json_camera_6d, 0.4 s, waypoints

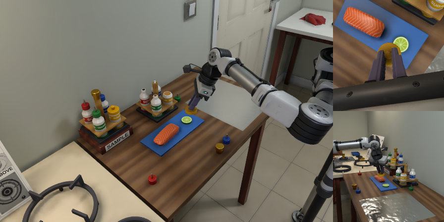R 100 -22 1026, -38 73 57, 1 -61 79, 13. Base. Camera 735, -5 -79 -62
{"arm": {"position": [0.100, -0.022, 1.026], "rotation": [-0.924, -0.311, -0.223, 0.014, -0.610, 0.793], "gripper": 0.013}, "base": [0.000, 0.000, 0.000]}

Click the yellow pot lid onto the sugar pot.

{"arm": {"position": [0.037, -0.109, 1.081], "rotation": [-0.907, -0.408, -0.107, 0.181, -0.605, 0.776], "gripper": 0.006}, "base": [0.000, 0.000, 0.000]}
